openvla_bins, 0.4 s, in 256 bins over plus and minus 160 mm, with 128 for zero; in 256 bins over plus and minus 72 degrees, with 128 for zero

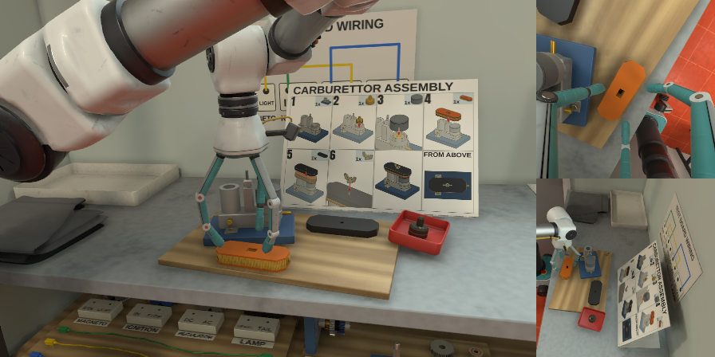R -33 96 708, 5 95 31, -35 31 -88, 80, tips 0 -46 199, 40 23 199, -40 23 200. Base. Camera 370, -6 -95 -31

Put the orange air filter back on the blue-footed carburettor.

129 129 128 128 128 128 117 128 128 128 128 128 128 128 128 128 128 128 128
